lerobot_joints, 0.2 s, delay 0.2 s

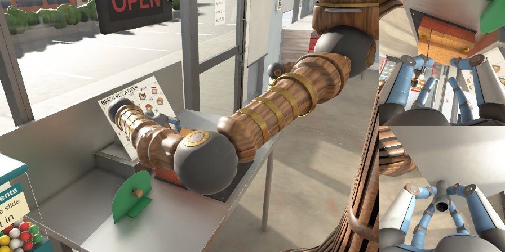R joints 100 66 -115 125 56 -86 107, 417 -453 93, 0 0 -100, 26 -97 0, 39, tips 0 -30 179, 30 0 179, 0 29 179, -30 0 179. L joints 74 76 -99 106 117 -63 -99, 604 250 272, 0 -73 -68, 49 60 -64, 61, tips 0 40 179, 41 0 179, 0 -41 179, -40 0 179. Torso joints 453. Base. Camera 37 1026 787, 47 -77 -43, -86 -50 -4
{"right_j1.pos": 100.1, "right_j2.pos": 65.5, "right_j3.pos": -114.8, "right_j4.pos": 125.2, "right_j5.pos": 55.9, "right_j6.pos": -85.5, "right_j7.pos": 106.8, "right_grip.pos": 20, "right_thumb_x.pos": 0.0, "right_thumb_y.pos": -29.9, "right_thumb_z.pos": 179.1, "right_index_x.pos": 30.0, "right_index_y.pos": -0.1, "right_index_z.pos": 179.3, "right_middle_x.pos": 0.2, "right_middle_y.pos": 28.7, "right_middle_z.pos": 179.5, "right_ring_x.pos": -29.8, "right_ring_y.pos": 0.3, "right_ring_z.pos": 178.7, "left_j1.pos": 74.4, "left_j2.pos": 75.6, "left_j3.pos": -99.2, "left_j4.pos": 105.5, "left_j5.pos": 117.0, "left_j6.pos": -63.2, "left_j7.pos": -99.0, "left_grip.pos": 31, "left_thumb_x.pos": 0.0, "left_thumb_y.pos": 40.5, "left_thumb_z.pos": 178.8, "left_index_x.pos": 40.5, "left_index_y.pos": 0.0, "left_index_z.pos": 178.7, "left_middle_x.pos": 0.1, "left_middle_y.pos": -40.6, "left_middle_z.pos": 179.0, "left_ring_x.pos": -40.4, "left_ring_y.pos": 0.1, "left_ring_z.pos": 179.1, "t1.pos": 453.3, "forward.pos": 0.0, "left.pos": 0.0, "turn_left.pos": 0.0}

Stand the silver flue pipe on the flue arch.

{"right_j1.pos": 99.3, "right_j2.pos": 65.5, "right_j3.pos": -113.9, "right_j4.pos": 126.0, "right_j5.pos": 56.3, "right_j6.pos": -86.6, "right_j7.pos": 107.9, "right_grip.pos": 11, "right_thumb_x.pos": 0.0, "right_thumb_y.pos": -14.1, "right_thumb_z.pos": 172.0, "right_index_x.pos": 6.8, "right_index_y.pos": 0.1, "right_index_z.pos": 168.2, "right_middle_x.pos": 0.3, "right_middle_y.pos": 5.8, "right_middle_z.pos": 167.5, "right_ring_x.pos": -8.3, "right_ring_y.pos": 0.2, "right_ring_z.pos": 168.3, "left_j1.pos": 75.8, "left_j2.pos": 66.0, "left_j3.pos": -97.9, "left_j4.pos": 102.5, "left_j5.pos": 126.3, "left_j6.pos": -63.4, "left_j7.pos": -102.0, "left_grip.pos": 31, "left_thumb_x.pos": 0.0, "left_thumb_y.pos": 40.4, "left_thumb_z.pos": 178.7, "left_index_x.pos": 41.2, "left_index_y.pos": 0.0, "left_index_z.pos": 178.7, "left_middle_x.pos": 0.1, "left_middle_y.pos": -40.3, "left_middle_z.pos": 178.6, "left_ring_x.pos": -40.5, "left_ring_y.pos": 0.1, "left_ring_z.pos": 179.0, "t1.pos": 453.8, "forward.pos": 0.0, "left.pos": 0.0, "turn_left.pos": 0.0}
